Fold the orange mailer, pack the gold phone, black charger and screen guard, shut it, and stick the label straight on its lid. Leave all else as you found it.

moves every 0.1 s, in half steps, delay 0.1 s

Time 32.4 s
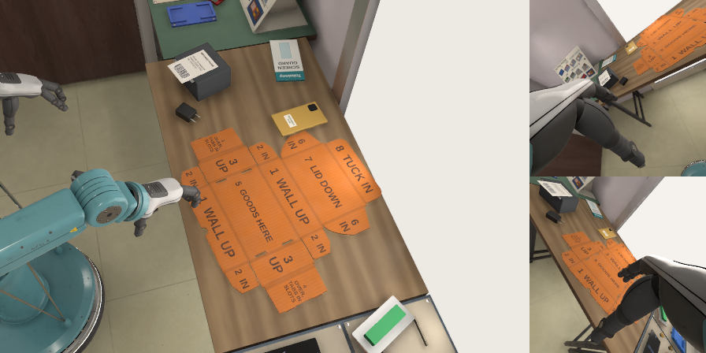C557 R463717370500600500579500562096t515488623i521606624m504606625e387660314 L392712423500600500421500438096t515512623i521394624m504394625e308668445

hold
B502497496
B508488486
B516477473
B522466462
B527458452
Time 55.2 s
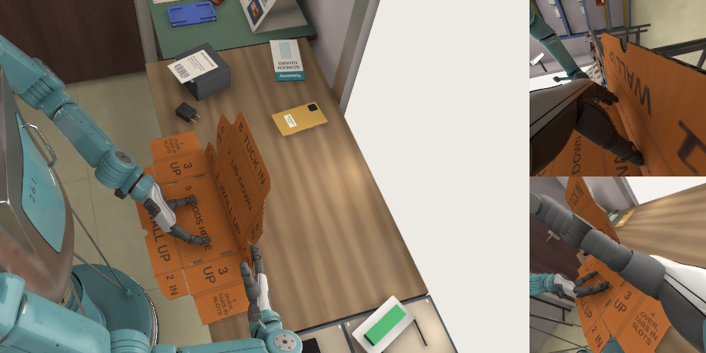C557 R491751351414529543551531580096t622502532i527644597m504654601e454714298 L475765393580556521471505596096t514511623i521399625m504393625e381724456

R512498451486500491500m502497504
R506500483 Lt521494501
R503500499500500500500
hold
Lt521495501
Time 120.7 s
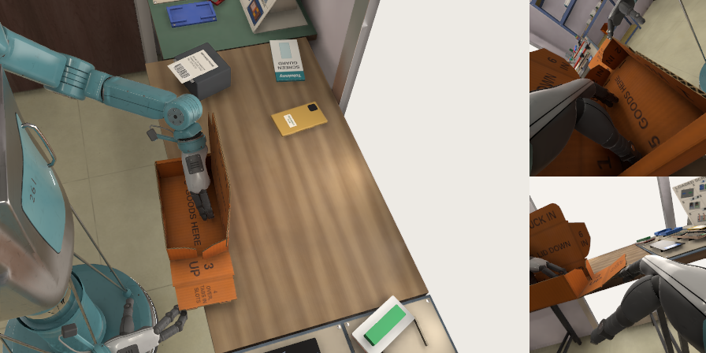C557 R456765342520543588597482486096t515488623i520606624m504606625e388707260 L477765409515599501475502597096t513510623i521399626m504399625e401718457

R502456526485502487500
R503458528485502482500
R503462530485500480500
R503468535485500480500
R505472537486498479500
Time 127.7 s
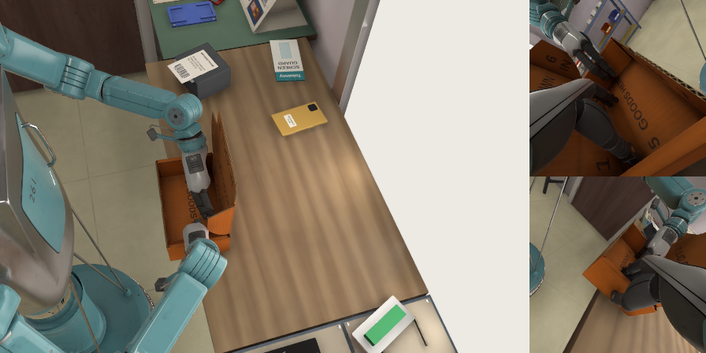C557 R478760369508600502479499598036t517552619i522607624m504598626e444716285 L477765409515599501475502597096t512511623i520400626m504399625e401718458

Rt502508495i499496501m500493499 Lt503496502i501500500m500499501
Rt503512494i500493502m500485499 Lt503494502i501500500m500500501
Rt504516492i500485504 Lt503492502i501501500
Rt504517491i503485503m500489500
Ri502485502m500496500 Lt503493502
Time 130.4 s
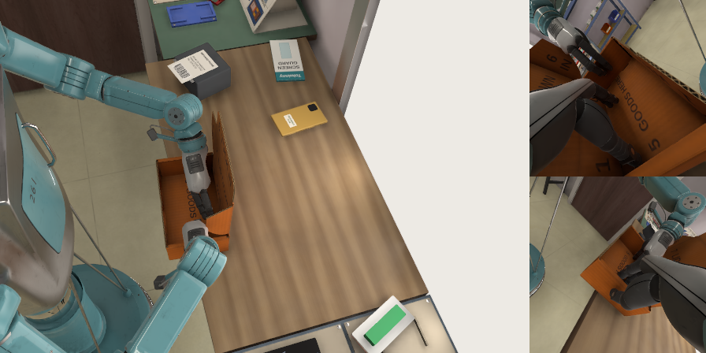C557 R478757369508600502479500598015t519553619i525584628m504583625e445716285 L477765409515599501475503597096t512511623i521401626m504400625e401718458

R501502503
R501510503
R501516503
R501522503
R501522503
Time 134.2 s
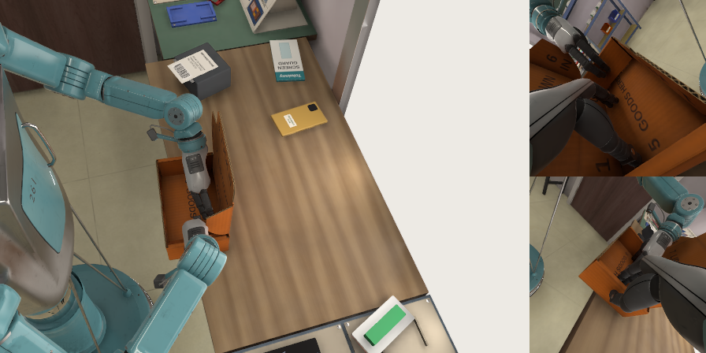C557 R478757369508600503479499598026t519551619i521589627m505595626e445716285 L477765409515599501475502597096t512511623i521401626m504400625e401718457

hold
R500514500
R499526502500502500500
R497534501
R499530502498502499500
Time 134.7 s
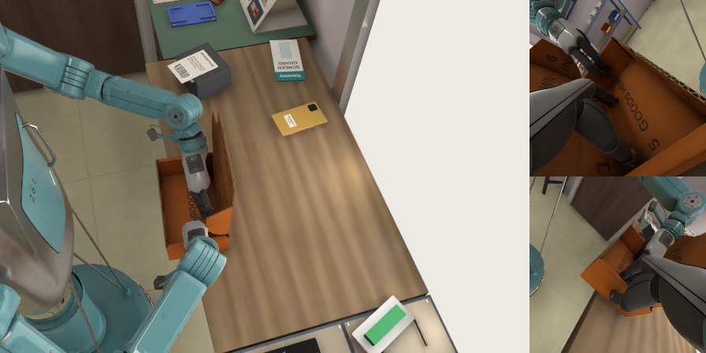C557 R477758369508600503479499598025t519551619i521587627m505595626e444716285 L477765409515599501475502597096t512511623i521401626m504400625e401718457

R500518500
R500506500i500509499
Ri500513498
Ri500514497
Ri500507498
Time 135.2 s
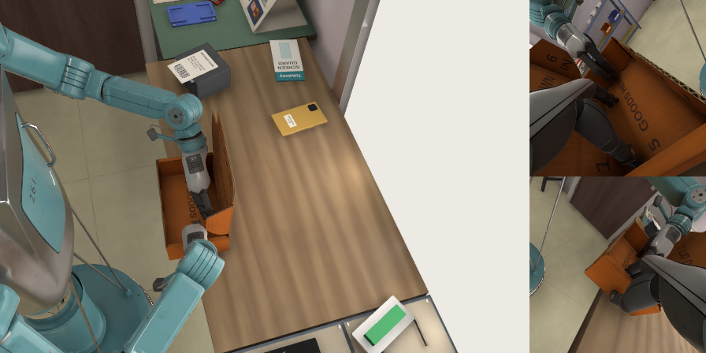C557 R477762369508600502480500598030t519551619i521596626m505595626e443717285 L477765409515599501475502597096t512511623i521401626m504400625e401718457

Ri500496501m500499500
Rt502510495i501497500m499493499
Rt504522485i501488502m499485499
Ri502485502
Ri503485502m500490500
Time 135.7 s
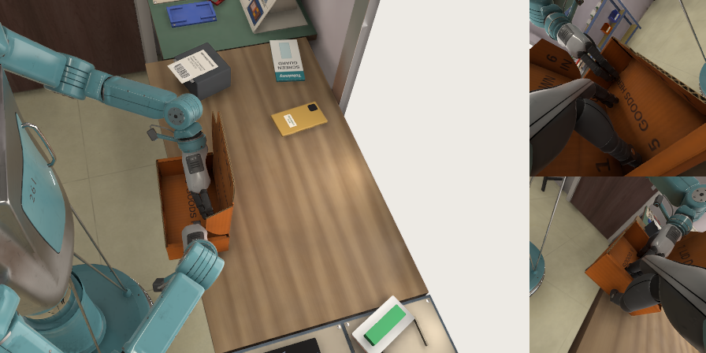C557 R477763369509600502480500598026t519553618i521597626m504592626e443717285 L477765409515599501475502597096t512511623i521401626m504400625e401718458

Ri503485501
Ri504484500
Ri504484500m500493500
Ri503484500
Ri500485500m500497500
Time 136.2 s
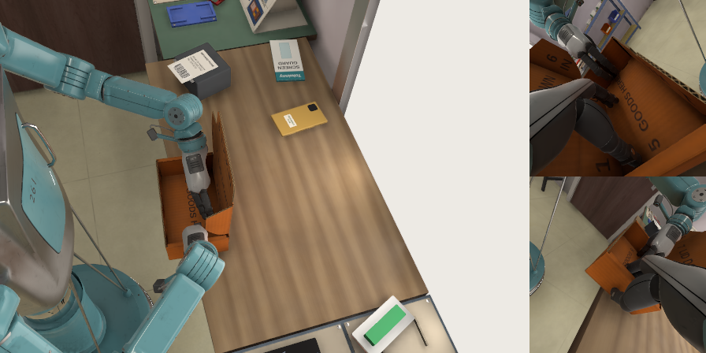C557 R477763368509600502480500598017t520555617i526587627m504587626e443717285 L477765409515599501476503597096t512511623i521401626m504400625e401718458

hold
hold
R499494504m500497500
R499492502m500494499
R500488500m500492499
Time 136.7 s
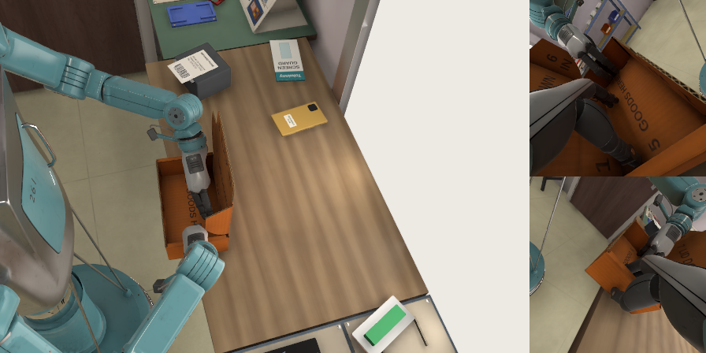C557 R477763368509600502481500598013t520555616i527583628m504585626e443717285 L477765409515599501476503597096t512511623i521401626m504400625e401718458

R503486499m500493499
R502488501502500501500i500490499
hold
hold
R501500504
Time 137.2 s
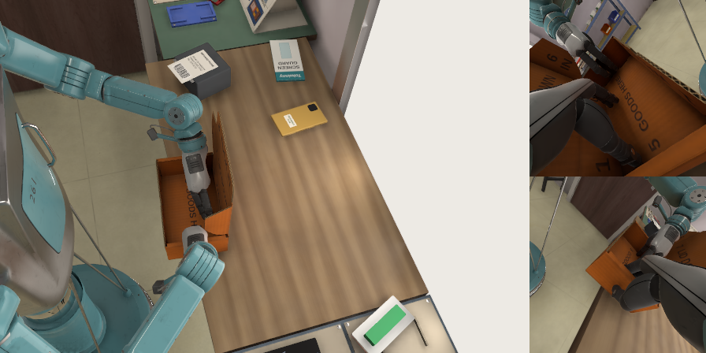C557 R477762367508600502481500598005t521559614i528578628m504579626e443716284 L477765409515599501476503597096t512511623i521401626m504400625e401718458

R501506504
R501512504
R501514504i499491499
R501518504i499489499
R501522504
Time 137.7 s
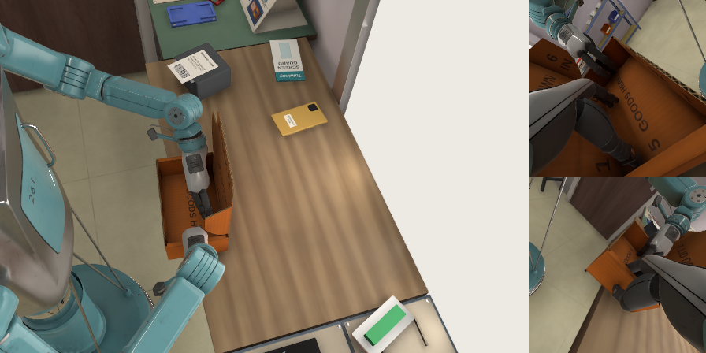C557 R477762367509600503481499598004t521560613i528579627m504579626e442717284 L477765409515599501476503597096t511511623i521401626m504400625e401718458

hold
hold
hold
Rt495479510i500502500m500504500
Rt496480508i501504500m500507500
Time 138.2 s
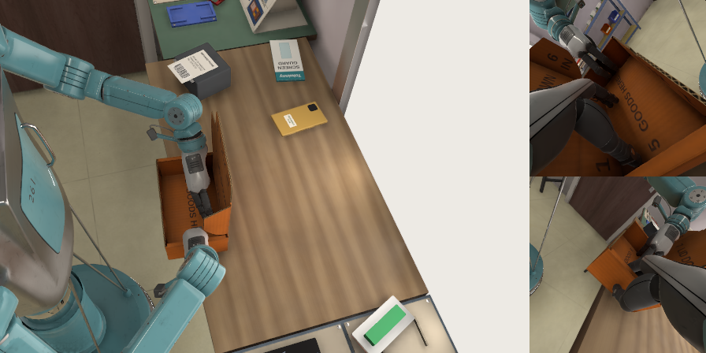C557 R478763367508600504480498598004t521560613i529578627m504579625e442717284 L477765409515599501476503597096t511511623i521401626m504400625e401718458

Rt497477508i501505500m500508500
Rt498482504i501509500m500502500
Rt497483502i501511500m500497500
Rt497484501i501512500
Ri500511500
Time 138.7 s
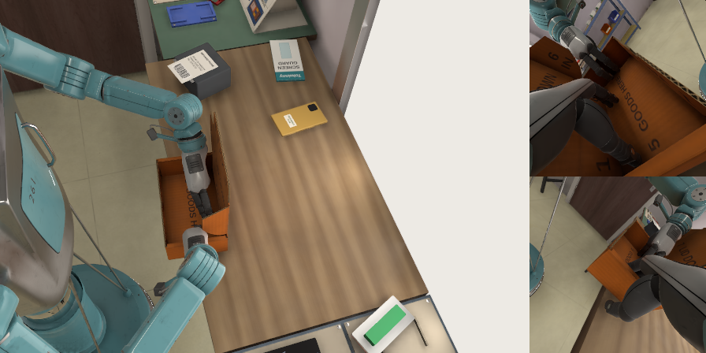C557 R477764368508600504480498598037t516529623i529579627m504584626e442717284 L477765409515599501476502597096t511511623i521400626m504400625e401718458

Rt499495500i500509500
Ri501506500
Ri501502501
Ri502497501
Ri501494501
R501510498i501491499
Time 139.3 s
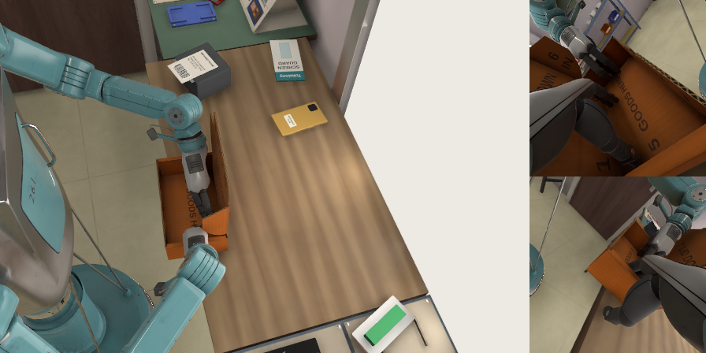C557 R477764368508600504480498598046t514522623i530583628m504582626e442717284 L477765409515599501476502597096t511511623i521400626m504400625e401718458

R502500501i501493499
R503484503i501496499
R504462506i499498499
R505448504498502499500t499499500i497503499
R504440501t499499501i495505499
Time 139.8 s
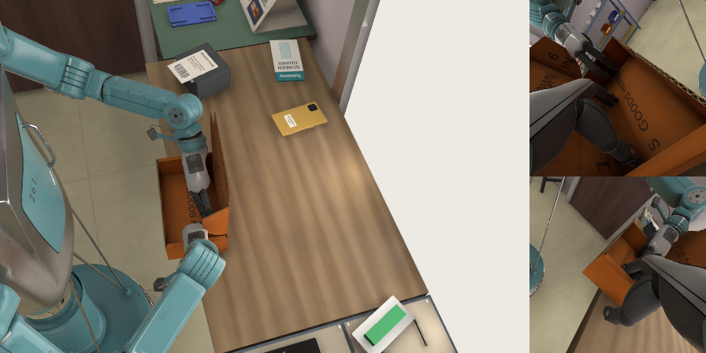C557 R477760369508600503481499598042t514522623i531576627m504582626e444716285 L477765409515599501476502597096t511511623i521400626m504400625e401718458

R505440497
R506452487t499499501i495504499
R508468477i495502500m500501500
R505492478
R504510489i498501500
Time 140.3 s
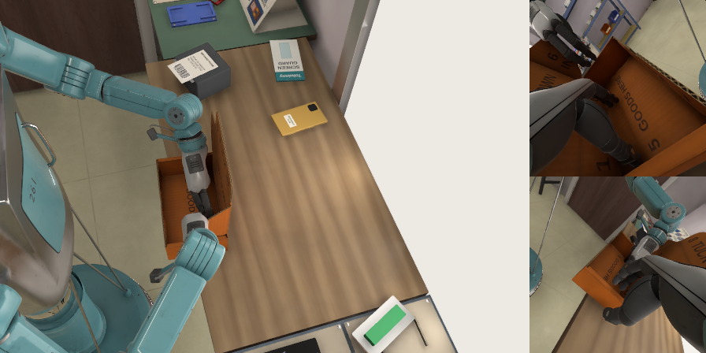C557 R478746366509600502482500598047t513520624i523582626m504582626e447713282 L477765409515599501476502597096t511511623i521400626m504400625e401718458

R504518495
R503518499
R503518499
R503520499i499500500
R503526499i499500499
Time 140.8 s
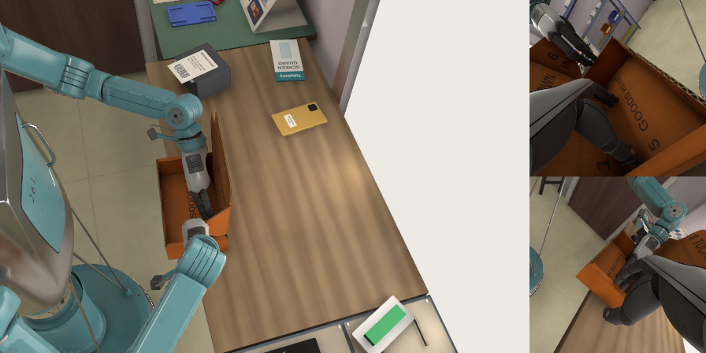C557 R478748365509600503481499598047t513520624i521583626m504583625e446713281 L477765409515599501476502597096t511511623i521400626m504400625e401718458

R503528497m499501501
R502526494m499503502
R502524494i500499500m499502502
Ri501498501m499501502
Ri501497502m499500503
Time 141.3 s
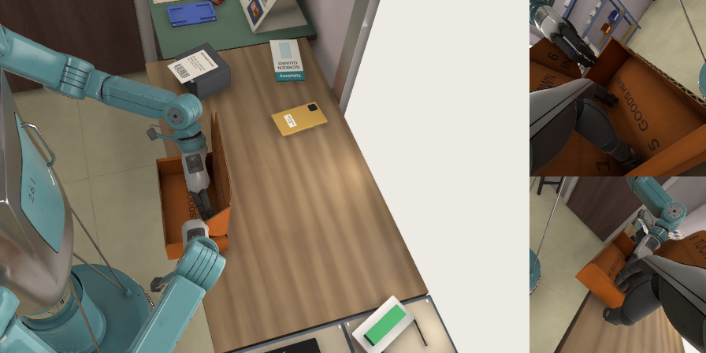C557 R478750366509599505481497598047t513520624i521583625m504581623e445713281 L476765409515599501476502597096t511511623i521400626m504399625e401718457

R503518492i501497501m500500502
R495496490494502504500i500499500m500500501
R486474485496504507500t500499500i499501499m500501500
R487464477502512513500t500498500i499501499m500501499
R494468473510520520500t501491500i500505499m500505500
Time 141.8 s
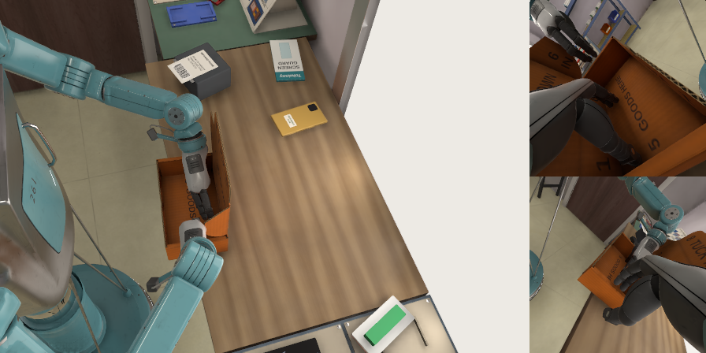C557 R476746364506600504484497599047t513520624i521583625m504581624e445713279 L477765409515599501476502597096t512511623i521400626m504399625e401718458

R500480468515524524500t501489500i500505500m500507501e471496467
R502486467515524524500t502490500i500502500m501504501
R504490470515524524500i500499500m501501501
R507492473515524524500
R510492476515524524500
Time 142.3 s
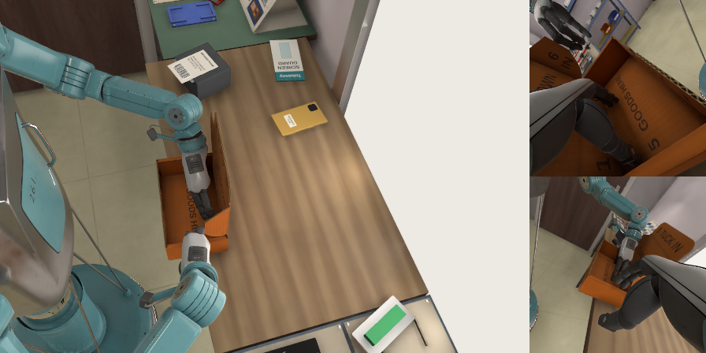C557 R475741356487597518507482598063t515508624i521587625m504587625e439711270 L477765409515599501476502597096t511511623i521400626m504399625e401718457

R511494478515524524500
R514496484515524524500
R517496487515524524500
R520498490517524525500
R521500494517524525500
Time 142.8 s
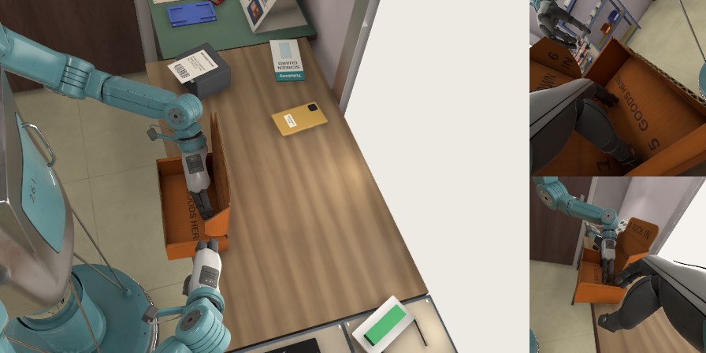C557 R478739351472589537533473590063t515508624i521586625m504587625e432711266 L477765409515599501476502597096t511511623i521400626m504399625e401718457

R524500497516524522500
R524502497516524522500
R525502500515524524500
R525504502515524524500
R527504502515524524500
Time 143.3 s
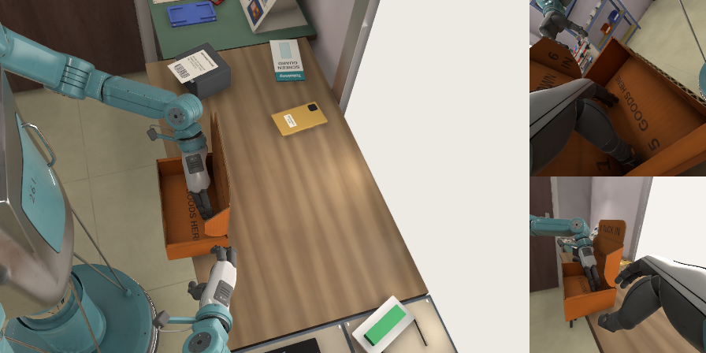C557 R483738351465575556558471576063t515508624i521586625m504587625e428713267 L477765409515599501476502597096t511511623i521400626m504399625e401718457

R527504502515524524500
R527502502515524524500
R525502502515524524500
R525504502515524524500
R527504502516524522500
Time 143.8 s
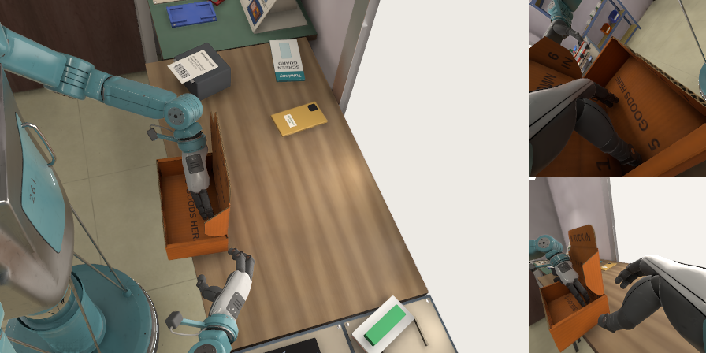C557 R490738353464557574579476556063t515508624i521586625m504587625e425717271 L477765409515599501476502597096t511511623i521400626m504399625e401718457

R527504502516524522500
R524504504515524524500
R524504504515524524500
R523504506515526524500
R522502509515526524500
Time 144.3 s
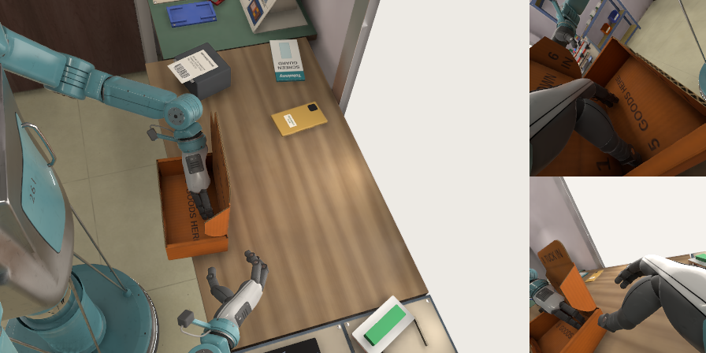C557 R496738354472538588593488534063t515508624i521586625m504587625e422720275 L477765409515599501476502597096t511511623i521400626m504399625e401718457

R519502519516522522500
R511502535511516516500
R503502549505510510500
R494500555
R491500552502502501500
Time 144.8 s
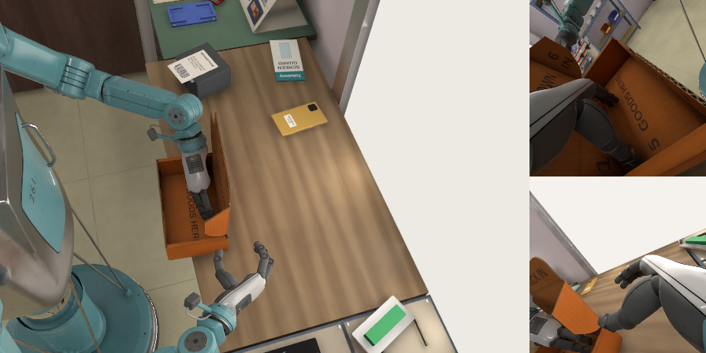C557 R499737363481526595598500519063t515508624i521586625m504587625e420723280 L477765409515599501476502597096t511511623i521400626m504399625e401718457

R496502532
R500502513500500500500
hold
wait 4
R501502498
hold
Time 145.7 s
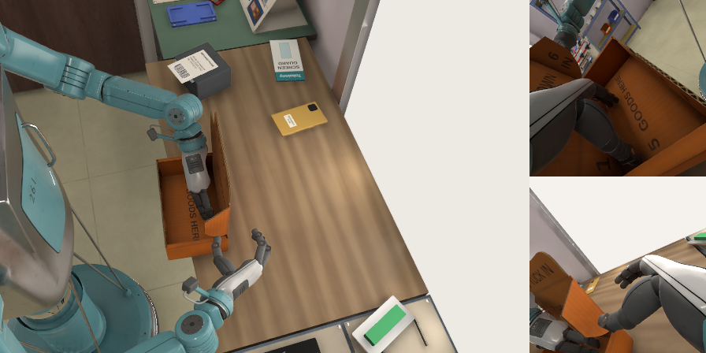C557 R498737368482525595598500519063t515508624i521586625m504587625e420724283 L477765409515599501476502597096t511511623i521400626m504399625e401718457

hold
hold
R484508510
R467512517
R469508523
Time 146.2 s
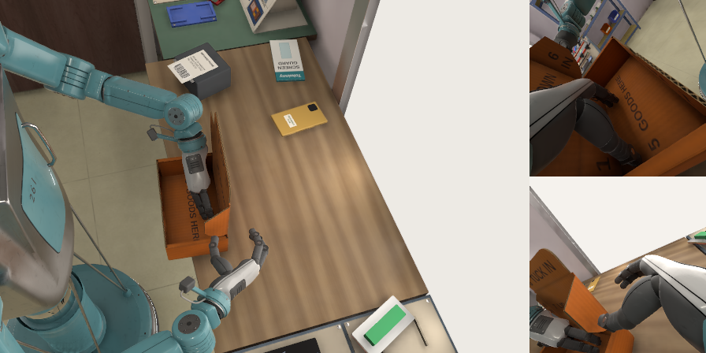C557 R495738369482525595598500519063t515508624i521586625m504587625e419724283 L477765409515599501476502597096t511511623i521400626m504399625e401718457

R480500527
R491498533
R495496534t500499501
R500496532
R503498530t501499501
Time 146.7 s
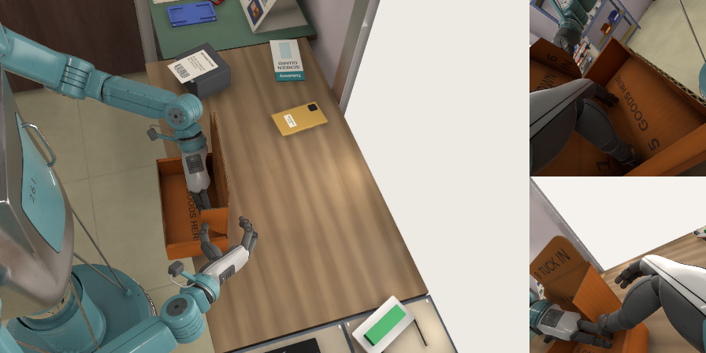C557 R491738377482525595598500519064t515507624i521586625m504587625e417726286 L477765409515599501476502597096t511511623i521400626m504399625e401718457

R505500529t501500500
R506500527
R499502527
R494500525
R492500516t501501500
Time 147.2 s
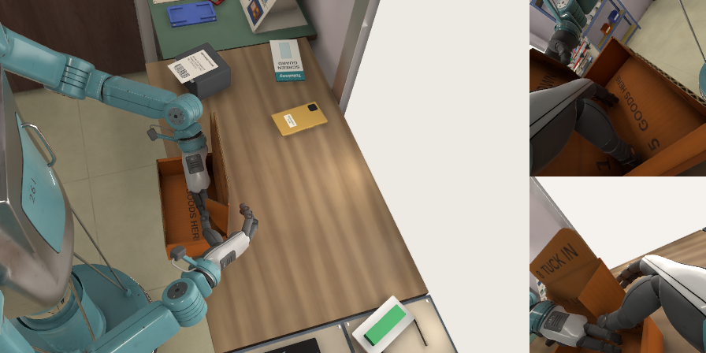C557 R491738384482525595598500519065t515506624i521586625m504587625e418727291 L477765409515599501476502597096t511511623i521400626m504399625e401718457

hold
hold
hold
Rt501500500i501489501m499490501
Ri503493502m498493503
Rt502513500i502493502m499493503
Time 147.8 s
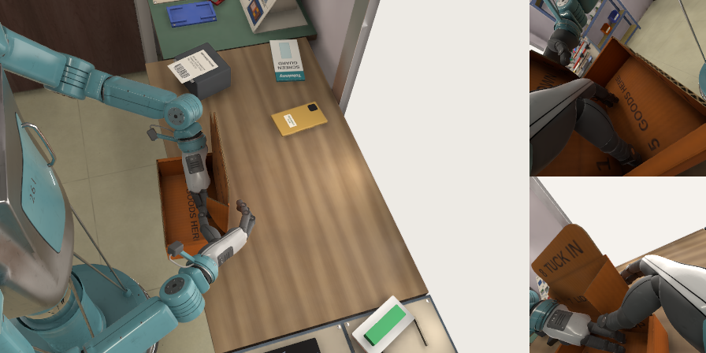C557 R490737385482525595598500519060t515506624i521581626m504582626e418728292 L477765409515599501476502597096t511511623i521400626m504399625e401718457

Rt503517500i501493501m500493502
Ri500493501m500492501
Ri500493501m500491500
Ri499493501m500490500
Rt500503500i499491500m501490499
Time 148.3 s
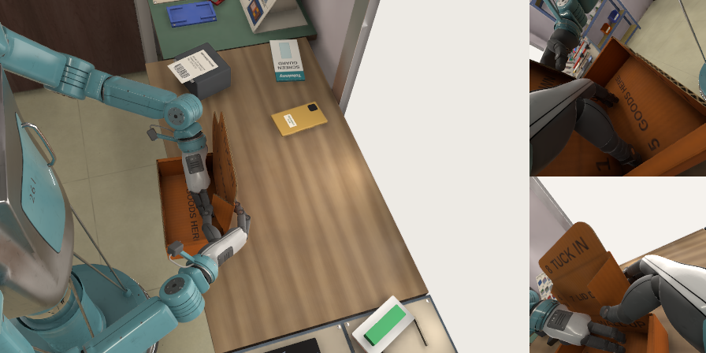C557 R490737385482525595598500519035t518521625i523572628m503570628e417728292 L477765409515599501476502597096t511511623i521400626m504399625e401718457

Ri499489499m501489498
Ri499487498m501489497
Ri499486496m500488496
Ri498486495m500488495
Ri498486495m500488495
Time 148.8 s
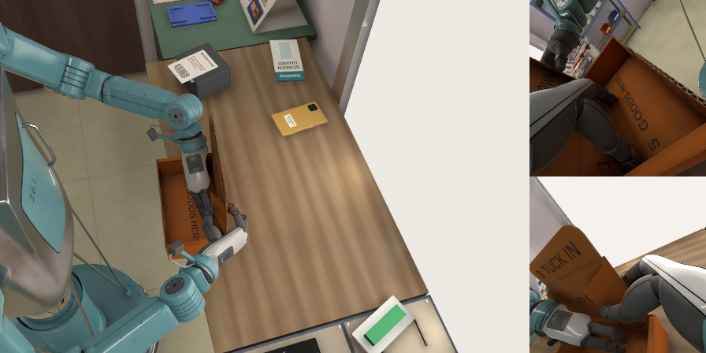C557 R490737385482525595598500519020t517521625i521555626m504556626e418728292 L477765409515599501476502597096t511511623i521400626m504399625e401718457

Ri499488495m501489495
Ri500493497m501493496
Ri501500500m501498499
hold
hold
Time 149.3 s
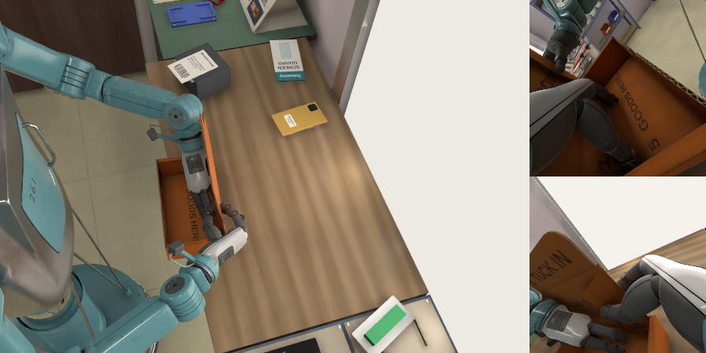C557 R490737386482525595598500519012t517521625i521548623m504549623e418728292 L477765409515599501476502597096t511511623i521400626m504399625e401718457

Ri500512503m499509503
Rm499511504
Ri498513503m498511504
Ri500502501m499506502
Ri500496499m500497499
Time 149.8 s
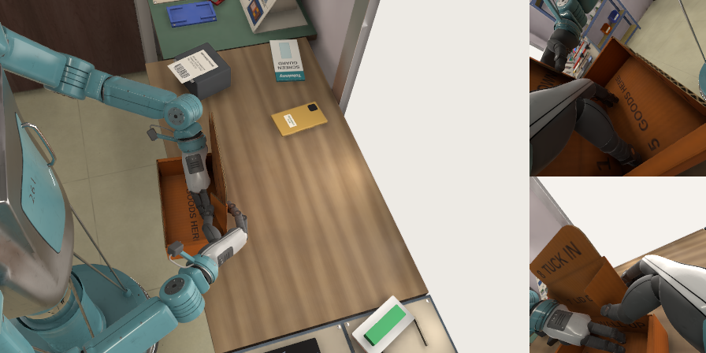C557 R490737385482525595598500519024t517522625i520561627m503561628e418727292 L477765409515599501476502597096t511511623i521400626m504399625e401718457

Rt500505500i501496499m501496498
Rt500514500i500498499m501496498
Ri500498499
Rm501497498
Ri501497498m501496497
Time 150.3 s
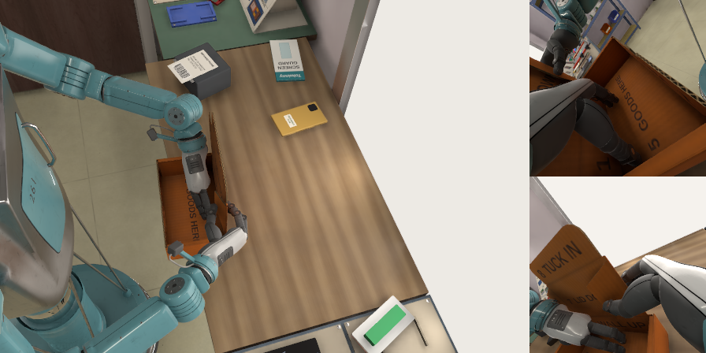C557 R490737385482525595598500519012t518531625i521558626m504558626e418728292 L477765409515599501476502597096t511511623i521400626m504399625e401718457

Ri501497498m501496497
Ri501496498m500496497
Ri500497499
hold
hold
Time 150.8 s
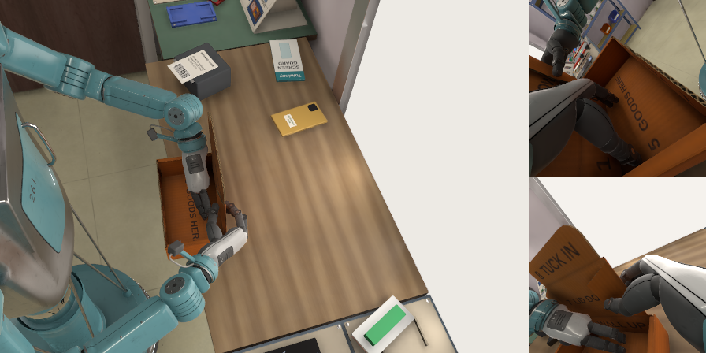C557 R490737385482525595598500519007t517533625i522555624m505556624e418728292 L477765409515599501476502597096t511511623i521400626m504399625e401718457

Rt500502500i499501501m500501501
R501502496t500501500i500501500m500500501
R502502494t500499500m500501500
R501502492t500498499i501501499m500501499
R499500489t500498500i501502500m500502499
R501500485t500498500i500502500m500502500
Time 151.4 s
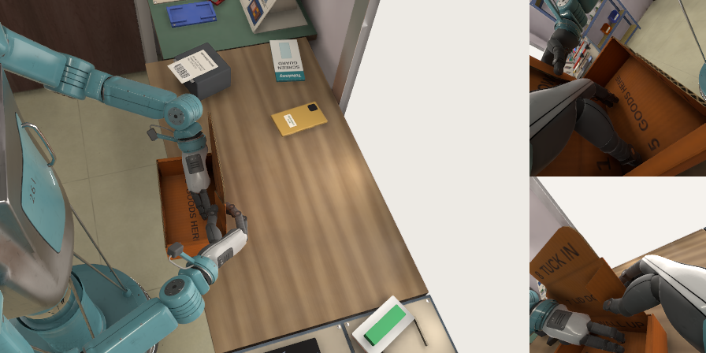C557 R490737384482525595598500519012t517531626i522557624m504558624e417727291 L477765409515599501476502597096t511511623i521400626m504399625e401718457

R502502482t500494499i500508500m500508500
R501502477t499489498i500516500m500515500 L495518503
R502502475t498483497i499521500m500517500 L489500503
R502502475t498479498i499519501m500517501 L481478500
R499500472t498476497i499517501m500518501 L480448498
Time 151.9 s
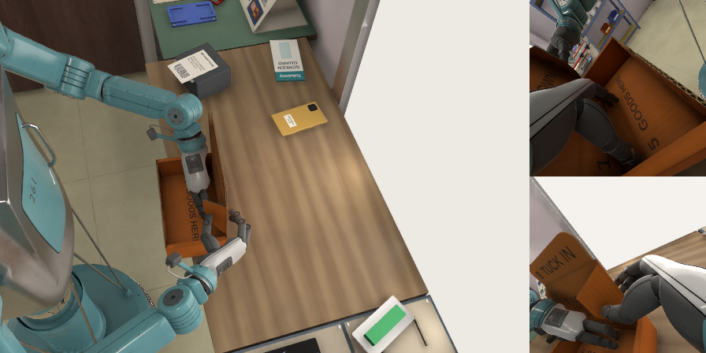C557 R490738379482525595598500519039t516519624i523574625m504573624e416726287 L476765409514599502476502597096t513509623i521399626m504398625e400718458

R499500466t499484500i499516500m500518500 L480424498t501500500e497494516
R502500454t500489501i499517500m500519500 L480412502i500498499e501490517
R502500448498500499500t501494502m500513500 L480414510
R497496451484500497500 L480442540499502502500
R491490463470500494500t500498500i500501500 L479478569501504504500
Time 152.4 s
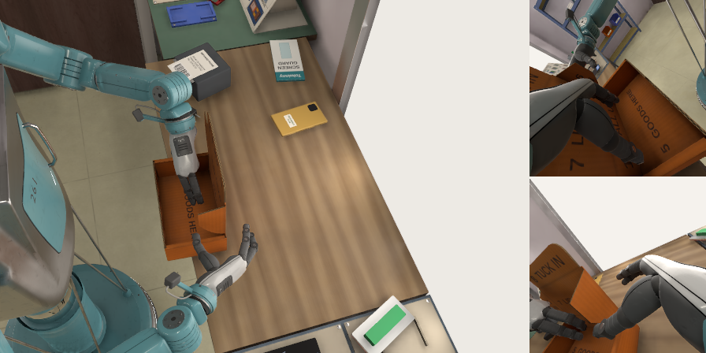C557 R490737369482526595598500519092t515493624i521601626m504600625e414724280 L470746410514599502475501597094t515508624i521401626m504398625e399716463

R487488470462500494500 L482498585500506506500
R487488470461498491500 L482504587
R485490474464496488500 L482504587499504504500
R484492480465492486500 L483506583501504504500
R479494487467486485500 L487514563501504504500
